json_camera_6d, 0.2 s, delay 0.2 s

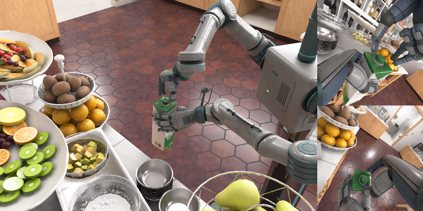R 28 -35 1044, -4 79 61, -48 -55 68, 46, tips 18 16 122, 24 78 124, 6 77 123, -8 29 69, -17 31 60. L 18 26 1096, -64 -16 75, 72 -46 52, 60, tips 10 -11 122, 21 -87 123, 3 -86 123, -12 -87 119, -28 -100 99. Camera 833, 0 -78 -62
{"right": {"position": [0.028, -0.035, 1.044], "rotation": [-0.878, 0.261, -0.402, -0.477, -0.553, 0.683], "gripper": 0.046, "thumb": [0.018, 0.016, 0.122], "index": [0.024, 0.078, 0.124], "middle": [0.006, 0.077, 0.123], "ring": [-0.008, 0.029, 0.069], "little": [-0.017, 0.031, 0.060]}, "left": {"position": [0.018, 0.026, 1.096], "rotation": [-0.261, -0.872, -0.415, 0.720, -0.462, 0.518], "gripper": 0.060, "thumb": [0.010, -0.011, 0.122], "index": [0.021, -0.087, 0.123], "middle": [0.003, -0.086, 0.123], "ring": [-0.012, -0.087, 0.119], "little": [-0.028, -0.100, 0.099]}}

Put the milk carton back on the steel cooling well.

{"right": {"position": [0.040, -0.101, 1.020], "rotation": [-0.878, 0.222, -0.425, -0.475, -0.528, 0.704], "gripper": 0.051, "thumb": [0.015, 0.014, 0.122], "index": [0.024, 0.080, 0.123], "middle": [0.006, 0.080, 0.123], "ring": [-0.009, 0.031, 0.076], "little": [-0.018, 0.031, 0.069]}, "left": {"position": [-0.002, 0.001, 1.070], "rotation": [-0.263, -0.876, -0.404, 0.751, -0.449, 0.485], "gripper": 0.045, "thumb": [0.017, -0.049, 0.111], "index": [0.020, -0.073, 0.123], "middle": [0.004, -0.073, 0.121], "ring": [-0.012, -0.086, 0.120], "little": [-0.028, -0.100, 0.099]}}
